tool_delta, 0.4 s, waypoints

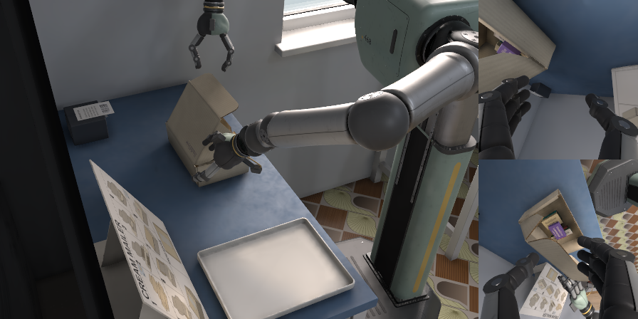R -70 762 1401, -4 94 -34, 100 3 -2, 58, tips 0 -39 145, 23 37 147, 0 37 146, -23 37 146. L -75 874 1082, -58 68 44, -37 26 -89, 86, tips 0 52 145, 23 -52 147, 0 -52 147, -23 -51 147. Base. Camera 1820, 1 62 78, 100 -1 0

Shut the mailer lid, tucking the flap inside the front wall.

R433498520495523467501t500500500i500500500m500500500r500500500 L450531568509504536537t500521499i500481499m500481499r500481499 B500500500
